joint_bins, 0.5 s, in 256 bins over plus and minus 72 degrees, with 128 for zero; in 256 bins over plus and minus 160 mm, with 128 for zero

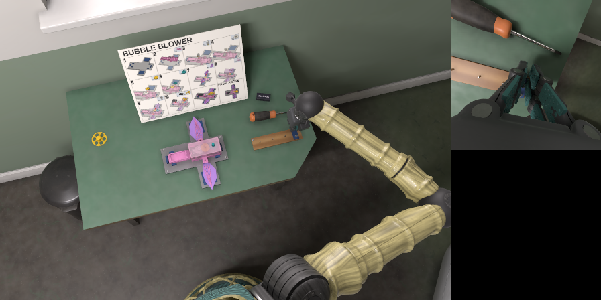R joints 134 111 44 120 69 86 38, 481 -644 793, 16 -7 -98, -40 -92 0, 8. Torso joints 580. Base. Camera 155 -78 2141, 28 -21 -94, -61 -79 0

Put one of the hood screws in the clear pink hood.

132 120 134 132 137 136 137 13 128 128 128 128
